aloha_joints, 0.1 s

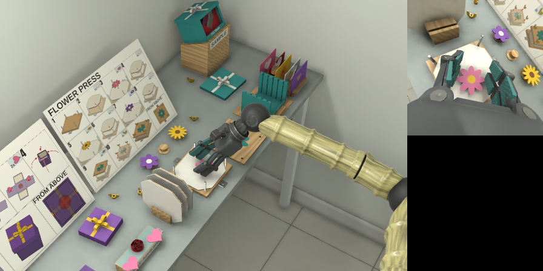R joints 133 113 59 94 102 64 -42, 555 -846 849, 67 25 -70, 37 -93 2, 58. Torso joints 540. Base. Camera 348 272 2143, 12 -68 -72, -98 -17 0
[2.323, 1.973, 1.032, 1.643, 1.772, 1.117, -0.742, 0.52, 0.540, 0.000, 0.000, 0.000]

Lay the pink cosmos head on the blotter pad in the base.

[2.321, 1.976, 1.030, 1.650, 1.762, 1.100, -0.717, 0.48, 0.540, 0.000, 0.000, 0.000]
